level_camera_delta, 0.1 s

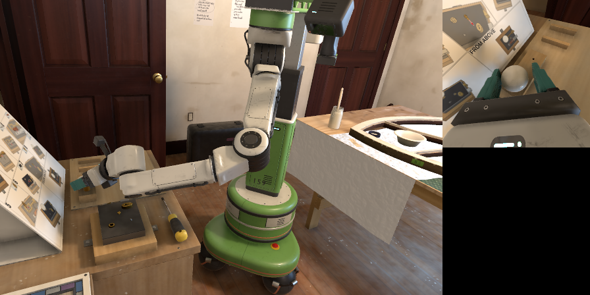R -382 532 804, -75 56 35, 42 0 91, 64. Base. Camera 592, 4 43 90, 100 -8 0

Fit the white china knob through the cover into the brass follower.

R500500500500500500460 B500500500
